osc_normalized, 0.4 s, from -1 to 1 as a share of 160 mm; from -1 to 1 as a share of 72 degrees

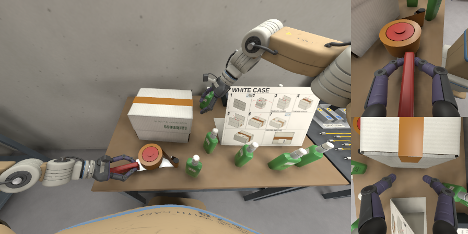R 509 -90 191, 1 44 -90, 100 -2 0, 60, tips 0 -38 146, 0 38 147. L 264 204 38, 32 -75 -58, -92 -40 1, 15, tips 0 16 146, 0 -15 146. Base. Head 4 48. Camera 97 8 564, 66 5 -75, 7 -100 0

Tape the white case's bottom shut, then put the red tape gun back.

[0.000, 0.000, 0.000, 0.000, 0.000, 0.000, 0.05, 0.000, 0.000, 0.000, 0.000, 0.000, 0.000, 0.001, 0.004, -0.023, 0.012, 0.001, -0.001, 1.00, 0.000, -0.009, -0.012, 0.000, 0.000, 0.000, 0.000, 0.000, 0.000, 0.000, 0.000]
